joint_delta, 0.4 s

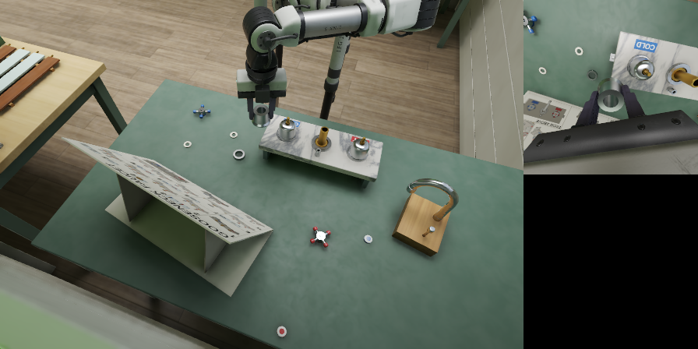R joints -70 106 77 124 70 91 101, 621 33 174, 1 -1 -100, -40 92 -1, 40. Torso joints 591. Base. Camera 1125 220 719, -51 -19 -84, -34 94 0

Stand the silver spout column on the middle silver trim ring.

R359475454486494558642461 B500500500
